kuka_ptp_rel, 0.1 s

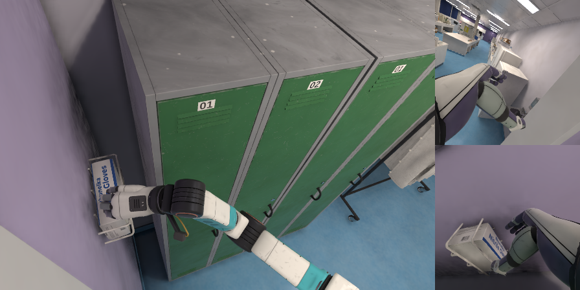R joints 72 21 -22 90 35 -89 -24, 668 -174 1489, 55 -25 -80, 69 67 27, 75, tips 14 -5 123, 22 85 123, 3 85 123, -13 85 119, -27 78 107. L joints 118 47 -35 110 55 -115 111, 396 254 1796, 82 -46 -33, -53 -84 -14, 93, tips 15 10 122, 21 -103 119, 4 -105 123, -13 -106 119, -28 -102 98. Torso joints 639. Camera 395 29 2143, 16 -61 -78, -91 -39 12

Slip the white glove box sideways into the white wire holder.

R: PTP_REL {A1 0.02, A2 0.00, A3 0.00, A4 0.05, A5 0.02, A6 -0.07, A7 0.04}
R: GRIP(73.7)
R: SET_thumb({thumb_x 0.9, thumb_y 0.7, thumb_z -0.2})
L: PTP_REL {A1 -0.04, A2 -0.02, A3 -0.03, A4 -0.03, A5 -0.04, A6 0.05, A7 -0.01}
